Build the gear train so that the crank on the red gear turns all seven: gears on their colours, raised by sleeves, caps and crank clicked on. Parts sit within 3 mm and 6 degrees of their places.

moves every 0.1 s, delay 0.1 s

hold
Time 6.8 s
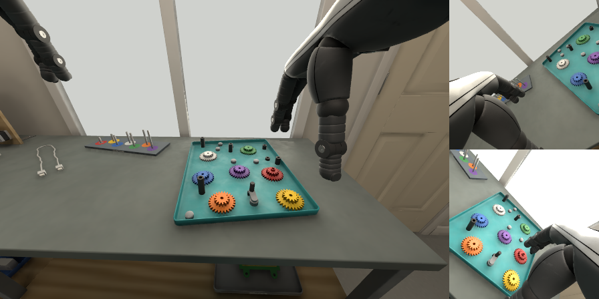C529 R521520292500600500492500600096t515488623i521606624m504606625e592496270 L446501287500600500508500400096t515512623i523394624m506394625e392497249 E495529

hold
Li501500500
Li502500500m501500500
Li502500500m502500500
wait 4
Li501502501
L500499500t500495501i501509501m500506500
L500498500t500489501i500514501m500512500
Lt500489501i500512500m500512500
Lt500487500i500510500m500512500
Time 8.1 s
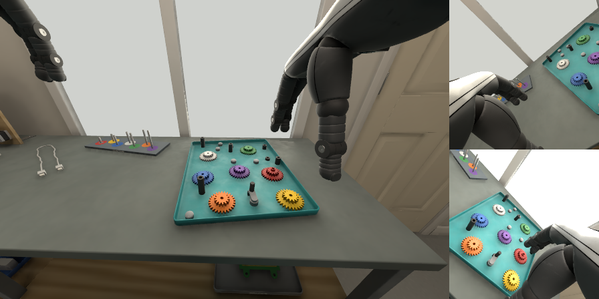C529 R521520292500600500492500600096t515488623i521606624m504606625e592496270 L446500287500600500508500400085t515504624i524406626m506402625e393497249 E495529

Lt500488500i500511500m500512500
Lt500488500i500512500m500512500
Lt500488500i500511500m500512500
Lt500489500i500512500m500512500
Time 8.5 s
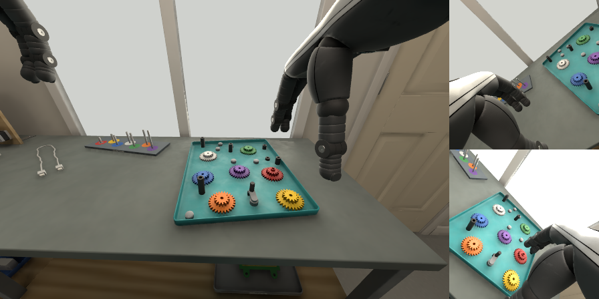C529 R521520292500600500492500600096t515488623i521606624m504606625e592496270 L446500287500600500508500400057t515490624i524420626m506417625e393497249 E495529

R500498499 L500498499t500490500i500511500m500512500
R500493499e498498503 L500493498t500491500i500506500m500505500e501494498
R500488498e497495503 L500488498t500496500i500503500m500505500e501489496
R500484498501500500500e497490501 L500484498501500500500t500497500e501485495
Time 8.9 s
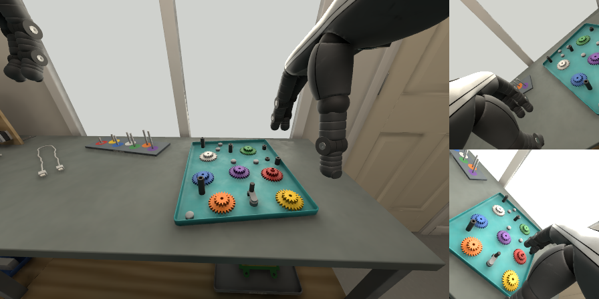C529 R527519291500600500491500600096t515488623i521606624m504606625e597498271 L452500285500600500509500400034t515478624i524431626m506428625e399497246 E495529

R500481499e498487499 L500481499i500502500m500501500e502483496
R500477499e497484498 L501476499t501489497i499506498m500505498e504480496
R500473499e496483497 L501473499t500499500i500501500m501501500e506478496
R500474500e496483497 L500474499t500492498i500503499m500505499e505479496
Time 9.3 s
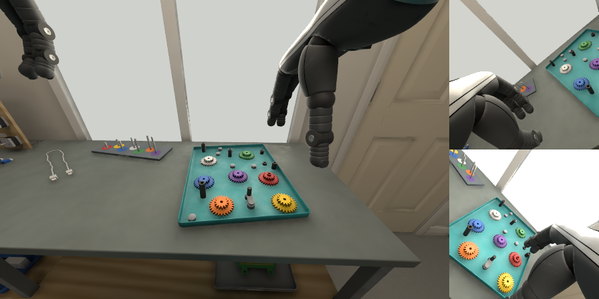C529 R522517298500600501493499600096t515488623i521606624m504606625e591500277 L448498294500600501507501400024t516472623i523435625m506432624e395497254 E495529

R500478500e498483496 L499478500t499503501i501497501m500499501e503481496
R500480500e499483495 L500480500e502482496
R500479500e499483495 L500480500e503482496
R500480500e499484495 L500480500i500499500e503482496
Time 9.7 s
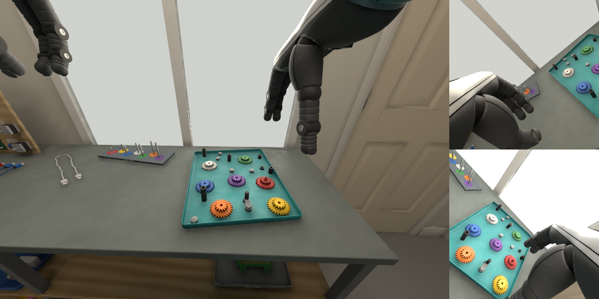C528 R522517303500600501492499600096t515488623i521606624m504606625e590502281 L447498298500600501508501400026t515473624i524433625m506432625e396498257 E495529

R500481500e499484496 L500481500e502483497
R500479500e499483495 L500479500e502481497
R500477500e499481495 L500478500e503480496
R500479500e499481495 L500479500e503480496
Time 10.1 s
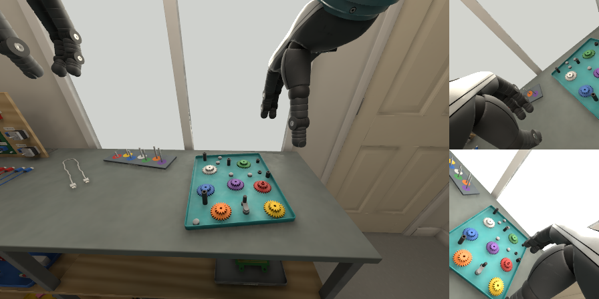C529 R520522308500600501493499600096t515488623i521606624m504606625e587508283 L445502304500600501507501400027t515474624i524432625m506432625e395504262 E495529

R500479500e499481495 L500479501e503480496
R500478500e499481495 L500477501e503480496
R500477500e498481495 L500477500e504479496
R500479500e498482495 L500479500e503481496
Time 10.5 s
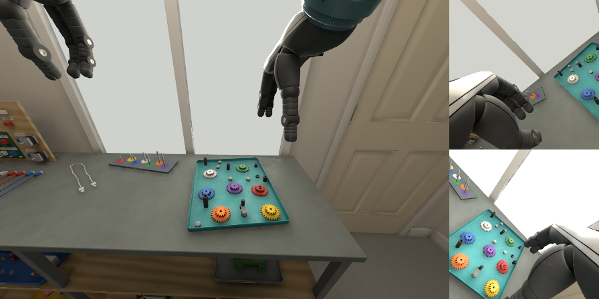C529 R522520314500600501493499600096t515488623i521606624m504606625e589508288 L447501310500600501507501400027t515474624i524432625m506432625e400503266 E495529

R500481501e499483496 L500481500e503483497
R500480501e498483496 L500480501e503482497
R500479500e498483496 L500479501e503481497
R500479500e498482496 L500479500e503481497
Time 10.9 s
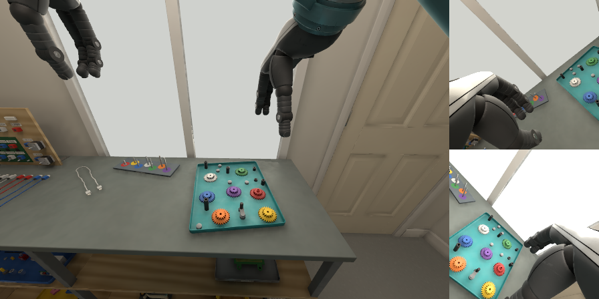C528 R520518316500600501492499600096t515488623i521606624m504606625e586507288 L445499311500600501508501400027t515474624i524432625m506432625e399502265 E495529

R500479501e498482496 L500479500e503481497
R500480501e498483497 L500480501e503481497
R500480501e497483497 L500479501e503481497
R500480501e497483498 L500479501e504481498
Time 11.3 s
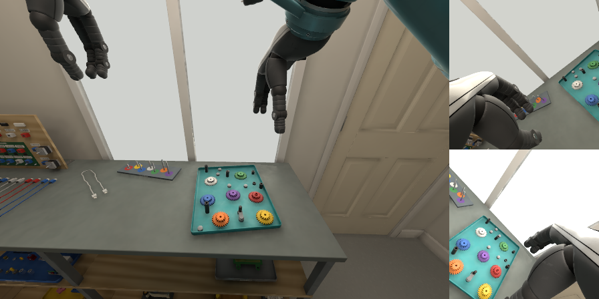C529 R521520320500600501492499600096t515488623i521606624m504606625e586510290 L446500316500600501508501400027t515474624i524432625m506432625e401504269 E495529

R500479501e497483498 L500480501e503481498
R500481501e497484498 L500481501e502481498
R500484501e498486499 L500484501e501482497
R500487501e498490500 L500488502e500486498
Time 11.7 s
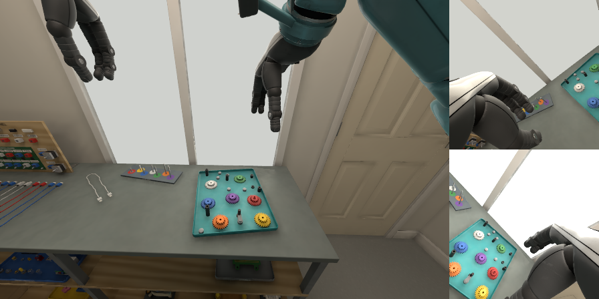C528 R523520328500600501493499600096t515488623i521606624m504606625e586511297 L448501324500600501508501400027t515474624i524432625m506432625e404503275 E495529

R499492501499500500500e497495502 L500492502499500500500e501491499
R499497501e495500503
R500499501 L500499501
hold
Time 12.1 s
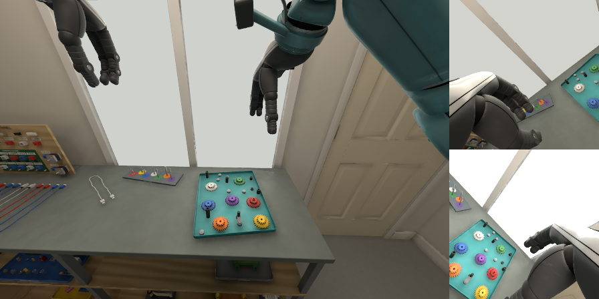C528 R520526328500600500492500600096t515488623i521606624m504606625e583517297 L446506324500600499508499400027t515474624i524432625m506432625e402508274 E495529

hold
hold
hold
B500501497
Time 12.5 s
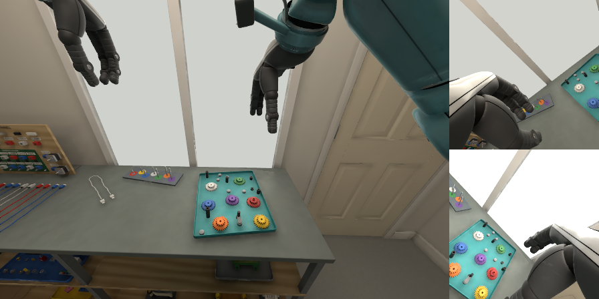C528 R518527326500600500491500600096t515488623i521606624m504606625e581519295 L443507321500600500509500400027t515474624i524432625m506432625e401509271 E495529

B501504490
B502508481
B502511473
B503514465
